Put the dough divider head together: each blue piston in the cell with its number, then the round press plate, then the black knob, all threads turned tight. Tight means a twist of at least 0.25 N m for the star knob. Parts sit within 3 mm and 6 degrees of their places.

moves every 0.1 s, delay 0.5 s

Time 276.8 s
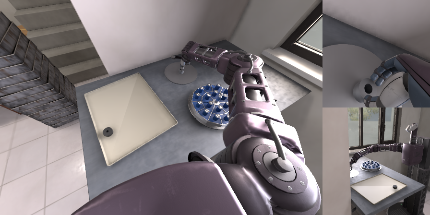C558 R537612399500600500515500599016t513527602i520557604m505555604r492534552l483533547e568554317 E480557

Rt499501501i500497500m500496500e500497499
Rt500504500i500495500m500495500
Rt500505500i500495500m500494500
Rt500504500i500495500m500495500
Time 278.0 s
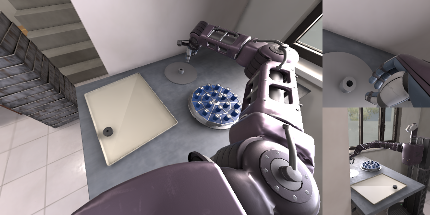C558 R539596395500600500510500600039t513513605i520566606m505564606r492534556l482533550e574549315 E480557

R499509499
hold
hold
hold
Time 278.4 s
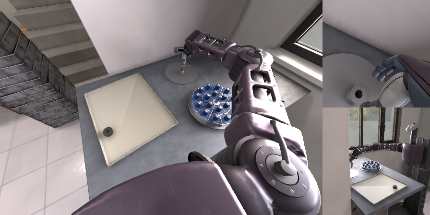C558 R536610399500600499501501600049t513508605i520570605m505570605r492534556l482533550e568556317 E480557

R500504498
R501510498
R500515499
R499516499t500506500i500495500m500495500
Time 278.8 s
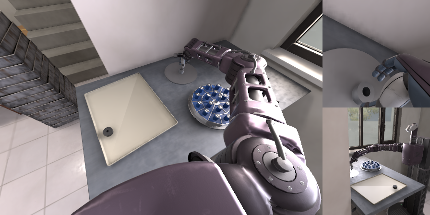C558 R536614399500600500501500600049t513508604i520570605m505570605r492534556l482533550e568557317 E480557

R499513499
R500509499t500506500i500495500m500495500
Rt500504500i500495500m500495500
Rt500504500i500495500m500495500
